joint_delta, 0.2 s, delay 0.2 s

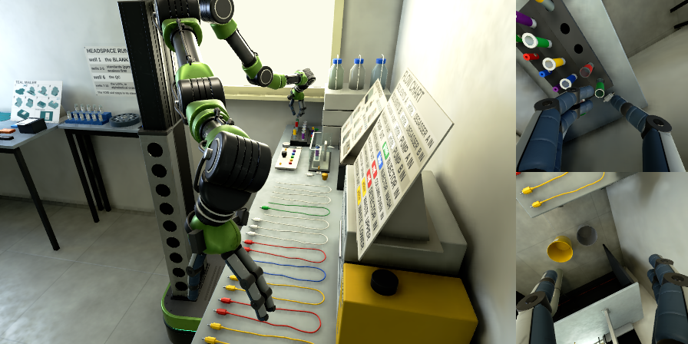R joints 65 58 39 -25 -107 -45, 341 -878 322, 17 -27 -95, 91 -33 26, 126, tips 0 -75 146, 12 74 147, -12 74 147. L joints 47 31 55 -40 -88 -86, 410 678 127, 0 0 -100, -76 65 0, 24, tips 0 21 145, 12 -20 147, -12 -20 147. Torso joints 825. Base. Camera 458 -1247 757, -13 87 -47, 99 13 -3

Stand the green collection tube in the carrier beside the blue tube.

L499521417497547541499t500500500i500500500m500500500 B500500500
